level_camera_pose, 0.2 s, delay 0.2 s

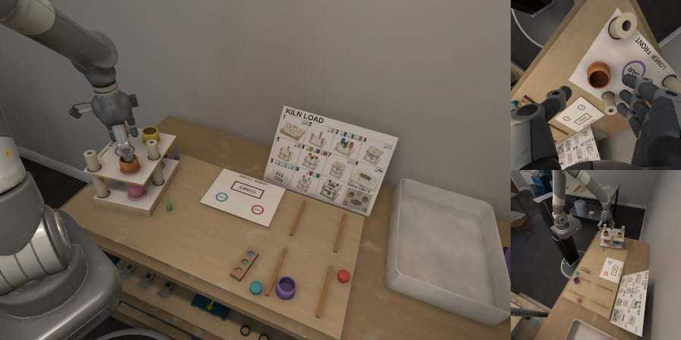R -334 615 755, 7 100 4, -38 -1 92, 86, tips 0 -56 176, 30 53 178, 0 54 178, -30 54 178. Base. Camera 1711, 5 67 74, 100 -8 0
R417654439507600504462499592086t500500500i500500500m500500500r500500500 B500500500

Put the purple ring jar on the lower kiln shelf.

R439658424506600502480499598087
